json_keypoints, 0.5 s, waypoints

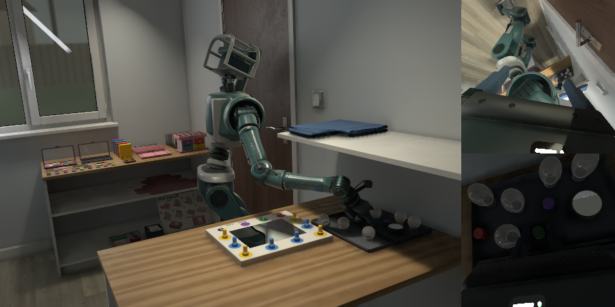R 423 -625 22, 61 18 -77, 29 -96 1, 33. L 101 362 418, 14 -57 -81, 84 -37 40, 110. Base. Camera -273 -1961 618, 14 97 -21, 99 -15 -6
{"right": {"points": [349.9, -646.7, 114.8, 415.2, -600.0, 21.7, 430.8, -651.0, 22.3]}, "left": {"points": [84.8, 429.8, 515.3, 156.0, 338.0, 443.6, 46.8, 385.9, 391.8]}, "base": [0.0, 0.0, 0.000]}

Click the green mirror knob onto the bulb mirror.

{"right": {"points": [350.0, -646.7, 114.8, 418.7, -610.9, 21.9, 427.6, -640.0, 22.2]}, "left": {"points": [84.8, 429.8, 515.1, 155.9, 338.0, 443.5, 46.7, 385.8, 391.7]}}
